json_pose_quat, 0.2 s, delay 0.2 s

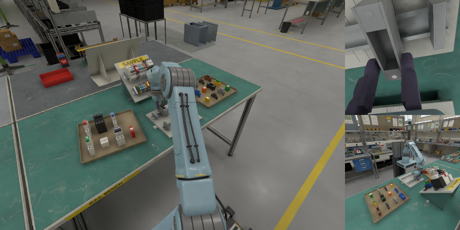R 642 -287 58, -2 0 -100, 1 100 0, 29. Base. Camera 5 131 654, 58 -48 -66, -63 -77 0
{"arm": {"position": [0.642, -0.287, 0.058], "rotation": [0.008, -0.003, -1.000, 0.002], "gripper": 0.029}, "base": [0.000, 0.000, 0.000]}

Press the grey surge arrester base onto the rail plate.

{"arm": {"position": [0.626, -0.284, 0.059], "rotation": [0.007, -0.003, -1.000, 0.001], "gripper": 0.036}}
